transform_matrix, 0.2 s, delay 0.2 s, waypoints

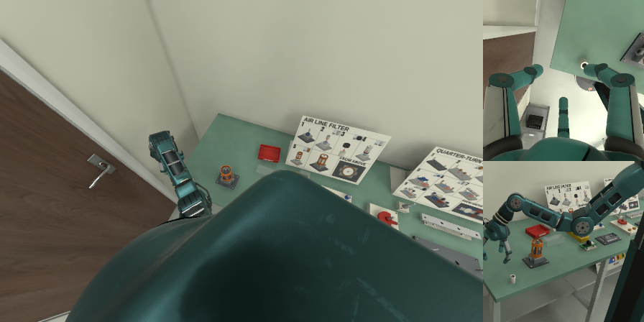R 579 -165 1022, 0 0 -100, -100 -3 0, 75, tips 0 -46 153, 40 23 153, -40 23 153. Base. Camera 69 -54 1718, 29 -40 -87, -81 -59 0
matrix: 0.027 -1.000 0.001 0.579 -1.000 -0.027 0.001 -0.165 -0.001 -0.001 -1.000 1.022; gripper: 0.075; thumb: 0.000 -0.046 0.153; index: 0.040 0.023 0.153; middle: -0.040 0.023 0.153
base: 0.000 0.000 0.000

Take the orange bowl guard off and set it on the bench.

matrix: 0.028 -1.000 -0.002 0.579 -1.000 -0.028 -0.002 -0.165 0.002 0.002 -1.000 1.022; gripper: 0.076; index: 0.040 0.024 0.153
base: -0.034 0.001 -0.068
